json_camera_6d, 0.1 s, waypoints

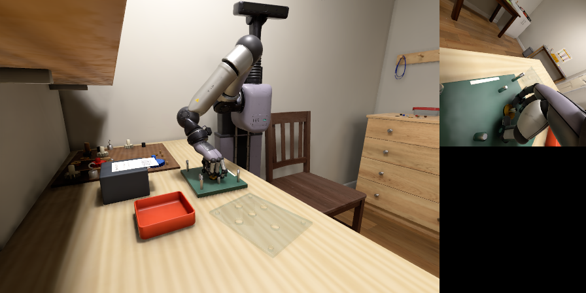R -18 96 617, 0 97 25, 73 17 -66, 17, tips 14 19 91, 14 58 91, 5 38 54, -8 36 48. Base. Camera 1043, 0 -97 -25
{"arm": {"position": [-0.018, 0.096, 0.617], "rotation": [0.683, -0.182, 0.707, 0.730, 0.172, -0.661], "gripper": 0.017, "thumb": [0.014, 0.019, 0.091], "index": [0.014, 0.058, 0.091], "middle": [0.005, 0.038, 0.054], "ring": [-0.008, 0.036, 0.048]}, "base": [0.000, 0.000, 0.000]}

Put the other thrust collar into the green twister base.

{"arm": {"position": [-0.028, 0.064, 0.619], "rotation": [0.684, -0.182, 0.707, 0.730, 0.171, -0.662], "gripper": 0.021, "thumb": [0.013, 0.015, 0.090], "index": [0.013, 0.063, 0.091], "middle": [0.005, 0.037, 0.058], "ring": [-0.008, 0.035, 0.052]}, "base": [-0.001, 0.000, 0.000]}
